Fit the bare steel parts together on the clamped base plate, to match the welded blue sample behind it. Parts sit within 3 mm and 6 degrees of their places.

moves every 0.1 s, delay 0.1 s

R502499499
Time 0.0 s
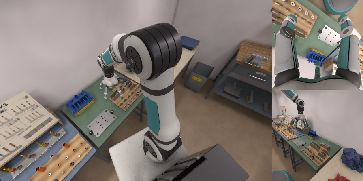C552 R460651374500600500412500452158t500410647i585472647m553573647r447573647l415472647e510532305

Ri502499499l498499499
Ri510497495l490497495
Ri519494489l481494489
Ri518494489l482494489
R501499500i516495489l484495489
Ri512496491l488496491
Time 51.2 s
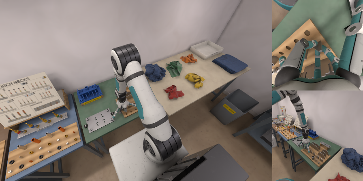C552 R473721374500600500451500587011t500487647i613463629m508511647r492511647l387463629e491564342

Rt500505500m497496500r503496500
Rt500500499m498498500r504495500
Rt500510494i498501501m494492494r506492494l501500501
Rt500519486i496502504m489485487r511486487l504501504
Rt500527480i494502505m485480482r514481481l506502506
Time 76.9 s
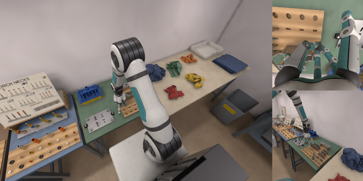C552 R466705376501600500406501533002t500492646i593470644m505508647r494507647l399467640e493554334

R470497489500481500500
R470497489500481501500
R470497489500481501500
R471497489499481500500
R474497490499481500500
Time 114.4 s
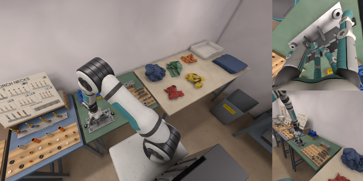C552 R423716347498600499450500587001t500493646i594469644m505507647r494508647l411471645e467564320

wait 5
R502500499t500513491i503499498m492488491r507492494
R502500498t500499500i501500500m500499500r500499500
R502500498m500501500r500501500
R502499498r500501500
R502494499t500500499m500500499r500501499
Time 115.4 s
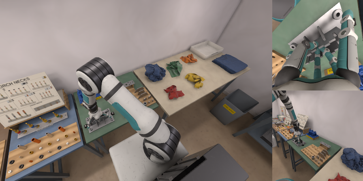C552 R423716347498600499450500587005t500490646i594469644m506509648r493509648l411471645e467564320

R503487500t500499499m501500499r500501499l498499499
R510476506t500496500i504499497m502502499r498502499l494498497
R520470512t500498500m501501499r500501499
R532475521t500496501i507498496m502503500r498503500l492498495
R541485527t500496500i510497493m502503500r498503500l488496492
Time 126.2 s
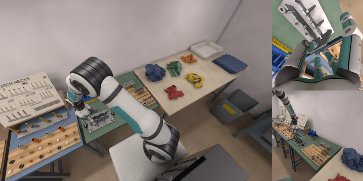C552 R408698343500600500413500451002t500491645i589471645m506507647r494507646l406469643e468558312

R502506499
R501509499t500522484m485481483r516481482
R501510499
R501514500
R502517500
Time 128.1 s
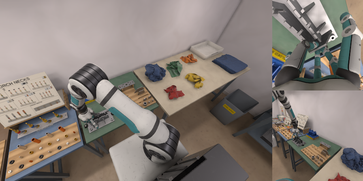C552 R408711343500600500413500451002t500491646i589471645m506507647r494507646l406469643e463567315

Rt500506497m494494495r507494494
Rt500505497m495495496r506495495
Rt500504498m496497497r503497498
Rt500501499m499499499r501499499
Rt500500499m500499500r500499500
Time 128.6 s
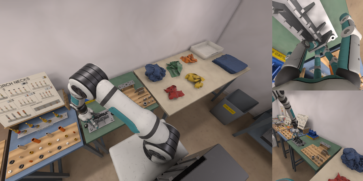C552 R408711343500600500413500451004t500489647i588472646m506508647r494508646l406469643e463567315

Rt500500499m501500500r500500499
Rt500499500
Rt500496501i511496494m502504500r498503500l492497494
Ri515495491l489497493
Rt500498500m502504500r499503501l489497492
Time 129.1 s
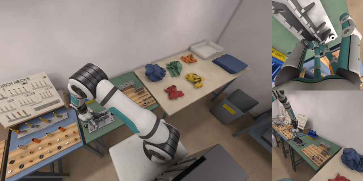C552 R408711343500600500413500451007t500488647i591471645m507508647r493508646l405469643e463567315

Ri508497495m503504500r499503501
R501493500l498499498
R504488501t500499500m504504501r498503501l496498497
R516485509500501500500t500497500i504499497r498503500l496498497
R527486518500503500500i505498495m501501500l496499497
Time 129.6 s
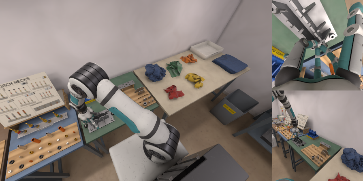C552 R408709343500600500413500451015t500485647i605466636m510513646r491512647l396466637e464565314

R527490520500510500500i506498495m499500500r499501500l496499496
R524495517500516500500m499499500
R530499520500518500500i503499497l496499497
R538499527500518500500l497499497
R544499532500519500500i501500499
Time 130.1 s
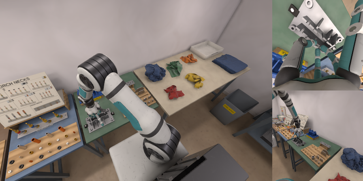C552 R422705353500600500405500470018t500483647i612464630m510514647r490514647l394465635e472559320

R545499533501519500500l496499497
R545499532501518500500
R545500531500518500500l496499497
R545500532500519499500l496499497
R545500532500518499500l496499496
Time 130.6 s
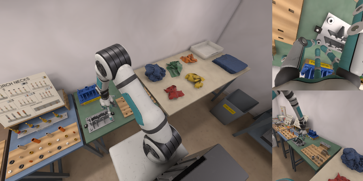C552 R445705371499600500400499504018t500483647i613463629m510514647r490514647l391465633e483557330

R545499532500518500500l497499497
R545499532500519500500l497499497
R545500532501518499500
R545500532501518499500l496498496
R545499532500519500500
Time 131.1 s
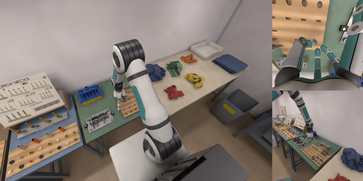C552 R469705388500600500408500538018t500483647i613463629m510514647r490514647l389464631e496557339

R545499532500519500500l498499498
R545500532501518499500
R544500532501518499500
R544499532500518500500
R543500531500519500500
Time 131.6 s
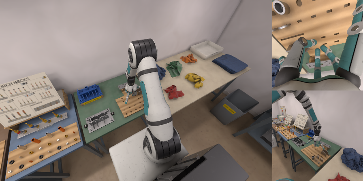C552 R492706406500600500426500567018t500483647i613463629m510514647r490514647l387463629e509561347

R535500525500518500500
R527500519501517499500
R523502516501511499500
R521505515501505500500
R514508510
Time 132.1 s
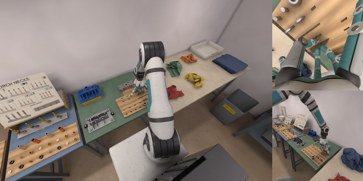C552 R510706419500600500450500586018t500483647i613463629m510514647r490514647l387463629e518566353

R507508504
R502505500
hold
hold
hold
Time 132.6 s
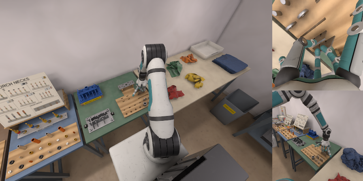C552 R514710422500600500451499587018t500483647i613463629m510514647r490514647l387463629e521570356

hold
hold
R499499499
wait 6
R501502499499501500500
R501506499
R500511499
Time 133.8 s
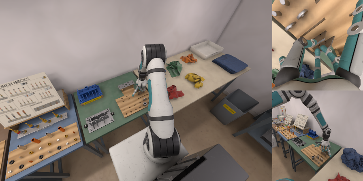C552 R514710422500600500451500587018t500483647i613463629m510514647r490514647l387463629e520570356

R500514499
R500512499
R501508499
R501503499
hold
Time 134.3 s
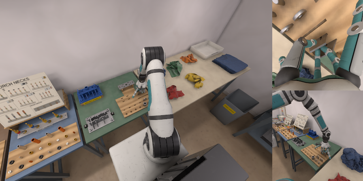C552 R514716422500600499451500587018t500483647i613463629m510514647r490514647l387463629e520574358

R500500499t500502500m499498500r501498500
Rt500505500m497496500r503495500
R500499499m497495500
Rt500505500m497495499r504495499
Rt500505500m496495499r504495499
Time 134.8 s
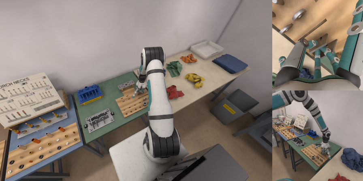C552 R514717422500600500451500587011t500487647i613463629m508511647r492511647l387463629e520575358

Rt500505500m496496500r504495500
Rt500501499m499499499r501499499
Rt500510493i497501502m493492493r507492493l502501502
Rt500520486i494502505m489485487r512485487l505502504
Rt500525481i494502505m485481483r515481483l507502506
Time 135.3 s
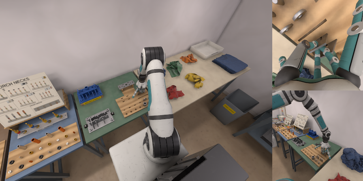C552 R514717422500600499451500587005t500490647i612464630m507508647r494508647l387463629e520575358

R500497500i494502505m486482484l506502505
R500492499i494502505l506502505
R500484499t500523483i494502504m486481484l506502505
R497472496i494502504l506502504
R492464493500499500500i494502504l506502504
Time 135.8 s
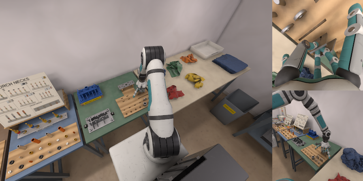C552 R514714422500600500452500587002t500492645i603467637m506507646r494507646l396466637e520573357

R484471487500493500500i493502504l505502503
R477485482500487500500i493502504r514481483l506502503
R469493476500483500500i493502504l505502503
R464494472500482500500i494502503l505502503
R462494470500481500500l505501502
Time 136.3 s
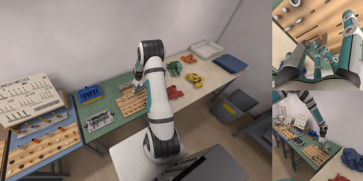C552 R503703414500600500438500578002t500492645i593470643m506507646r494507646l405469642e515562349

R462495469500481500500
R461495469500481500500
R461494469499481500500
R461494470499481501500
R462495470500481501500
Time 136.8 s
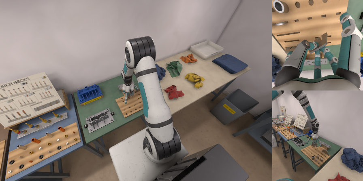C552 R482700398501600500414501552002t500492645i589471645m506507646r494507646l410471645e504556341

R462495469500481500500
R462494469499481500500
R462494469499481501500
R462495469500481501500
R462495470500481501500
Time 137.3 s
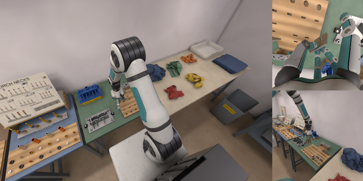C552 R461698382501600500402501518002t500492645i589471645m506507646r494507646l410470645e494552332

R462494470499481501500
R462494470499481500500
R462495470500481500500
R462495470500481501500
R464494471500481501500
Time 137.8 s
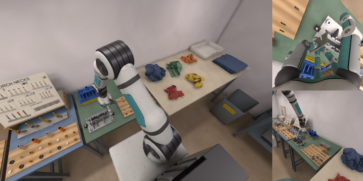C552 R440696365501600500402501482002t500492645i589471645m506507646r494507646l410470645e484552323

R471495476500482501500
R478497481499483501500
R481500484499488501500
R482502485500494500500
R488505489500498500500
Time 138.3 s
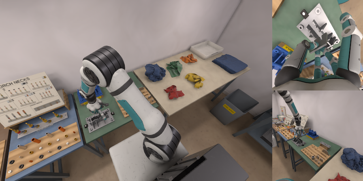C552 R424695353500600500412500453002t500492645i589471645m506507646r494507646l410470645e477553317

R494506495
R499504499
hold
hold
hold
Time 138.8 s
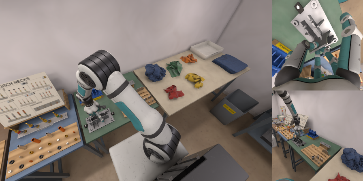C552 R421698351500600500413500451002t500492645i589471645m506507646r494507646l410470645e474555316

hold
hold
R503498500
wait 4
Rm485482483l501501501
hold
hold
R501502499
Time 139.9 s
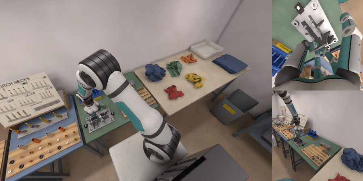C552 R421697351500600500413500451002t500492645i589471645m506507646r494507646l411471645e474555316

R500505499
R500507499
R501508499
R502511499
R502513500
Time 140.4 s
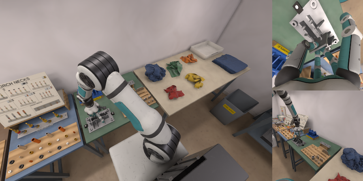C552 R421701350500600500413500451002t500492645i589471645m506507646r494507646l411471645e472557317

R501513500
R501512500
R501509500
R502507500
R502507499
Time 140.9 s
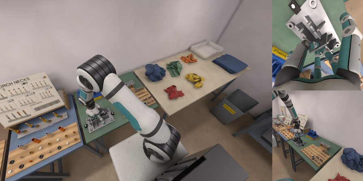C552 R421708350500600500413500451002t500492645i589471645m506507646r494507646l411471645e469561319

R501506499
R501503500
hold
hold
hold
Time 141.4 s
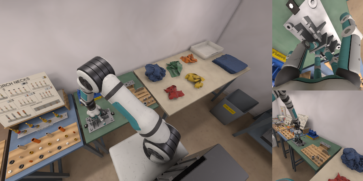C552 R421711350500600500413500451002t500492645i589471645m506507646r494507646l411471645e468563320

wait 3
Rt500517488m488485488r512485488
Rt500512493i499500501m491490492r509490492
Rt500508495m493492494r507492494
Rt500506497m494494496r505494496
Rt500505497m495496496r504495496
Rt500504498i501500500m496497497r503497497
Rt500502499i501500500m499499499r501499499
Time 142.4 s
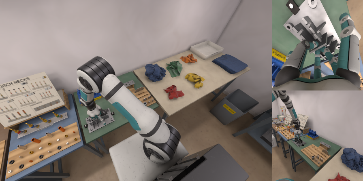C552 R421711351500600500413500451004t500490646i588471646m506508647r494508647l411471645e468563320

Rt500500499i500500499m500499500r501500500
Ri499500500m501500500r500500499
Rt500500499r499500500
Rt500499500m500501499r499501500
Rt500497500m501502499r498502500
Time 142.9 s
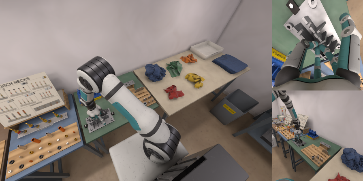C552 R421711351500600500413500451006t500489646i588471646m508508647r493508646l411471645e468563320

Rm501502500r498503500
Rt500499500
Rm501502501r498503501
R501498499r497503501
R501493499
R503488501500501500500t500498500m502503500r496503501
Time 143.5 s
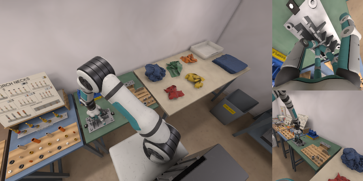C552 R421711350500600500413500451010t500487646i588471646m508510646r492511646l411471645e468563320

R514486511500502500500t500497500i512496494m502503500r497503500l488496493
R524486521500504500500i516495491r499501500l485495491
R525490521500509500500i513496492l484495490
R521495517500515500500t500499500i508498494r501500500l486495490
R524499520500518500500t500499501i507498494
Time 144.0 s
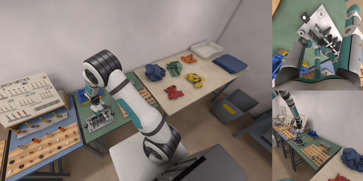C552 R429705358500600499408500461017t500484646i603466638m510513646r489514646l396466636e474559322

R531499527500519500500i507498494l494498495
R536499532500519500500i507498494
R538499533500518500500
R538499533500518500500l499500499
R537499532501518499500
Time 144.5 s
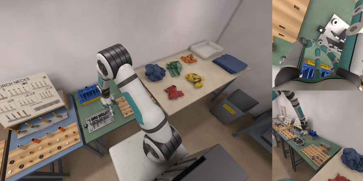C552 R446705374499600499400499494018t500483647i612464630m510514646r490514646l388464630e483558330

R537500532501518499500
R538500532500519500500l498499498
R538499533500519500500
R537499533501518500500
R537500533501518499500l499500499
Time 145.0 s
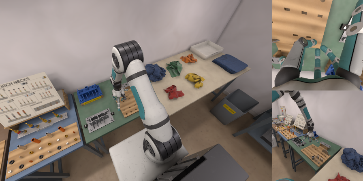C552 R466705392499600499404500529018t500483647i612464630m510514646r490514646l387463629e494559339

R538500533500518499500
R538499532500518500500
R537500532501519500500
R537499533501519500500
R537499533500518500500
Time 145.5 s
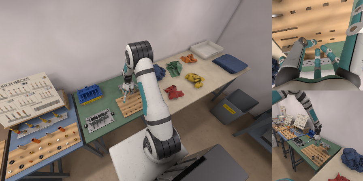C552 R485706409499600500420500560018t500483647i612464630m510514646r490514646l387463629e504563348

R537500532500518499500
R535500531501518499500
R528500524501518500500
R520500517500517500500
R518502515501511499500
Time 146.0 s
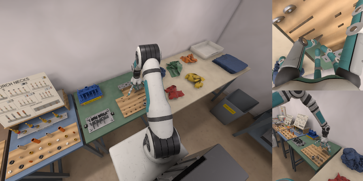C552 R502706425499600499445500583018t500483647i612464630m510514646r490514646l387463629e514570355

R518505515
R513507511500501500500
R506508505
R502505501
hold
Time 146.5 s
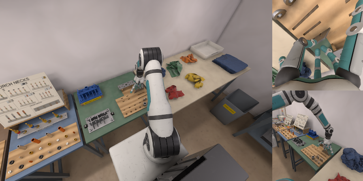C552 R509710431500600499451501587018t500483647i612464630m510514646r490514646l387463629e518575358

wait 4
R499499499
hold
hold
R500499499
hold
hold
hold
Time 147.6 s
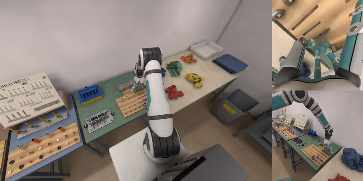C552 R508710431500600500451500587018t500483647i612464630m510514646r490514646l387463629e518576359

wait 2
R501502498
R502506498501500500500
R502511499
R501513499
R500511499
R500508499
